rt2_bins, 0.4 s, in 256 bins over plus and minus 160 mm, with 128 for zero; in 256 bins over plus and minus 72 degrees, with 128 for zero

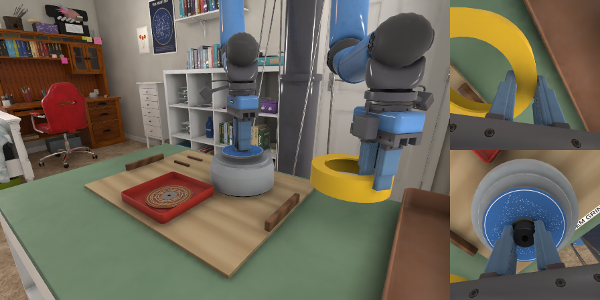R 430 104 121, 0 0 -100, -54 -84 0, 26. L 442 406 111, 1 0 -100, 62 79 1, 25. Base. Camera 905 463 295, -71 -63 -31, -65 76 -2

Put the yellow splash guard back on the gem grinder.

0 128 128 128 128 128 43 255 128 128 150 128 128 128 255 128 128 128
